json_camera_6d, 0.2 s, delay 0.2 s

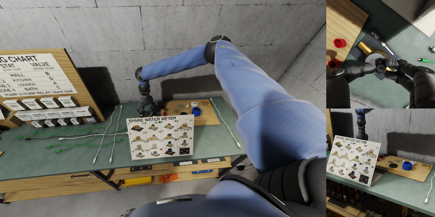R -130 33 986, 0 69 72, -83 40 -38, 20, tips 0 -22 158, 15 20 160, -15 20 160. Base. Head -16 46. Camera 822, 0 -69 -72
{"arm": {"position": [-0.130, 0.033, 0.986], "rotation": [0.552, 0.606, -0.573, -0.834, 0.398, -0.383], "gripper": 0.020, "thumb": [0.000, -0.022, 0.158], "index": [0.015, 0.020, 0.160], "middle": [-0.015, 0.020, 0.160]}, "base": [0.000, 0.000, 0.000], "head": [-0.279, 0.803]}

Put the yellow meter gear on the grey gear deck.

{"arm": {"position": [-0.044, 0.001, 0.984], "rotation": [0.552, 0.605, -0.574, -0.834, 0.398, -0.383], "gripper": 0.023, "thumb": [0.000, -0.025, 0.158], "index": [0.015, 0.022, 0.160], "middle": [-0.015, 0.022, 0.160]}, "base": [0.000, 0.000, 0.000], "head": [-0.277, 0.803]}
